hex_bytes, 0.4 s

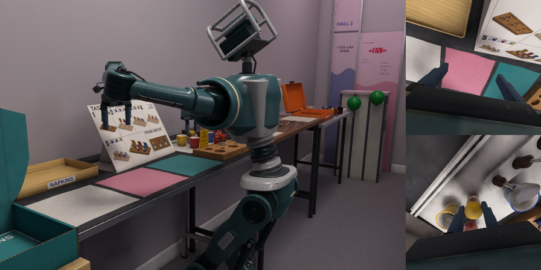R -60 353 1893, 0 100 0, 89 0 46, 37. L -332 220 1348, 0 100 0, 52 0 86, 110. Base. Camera 1263, 0 19 98, 100 0 0

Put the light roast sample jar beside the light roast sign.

7FE7FE756800800800B34800800800800800800000800800800
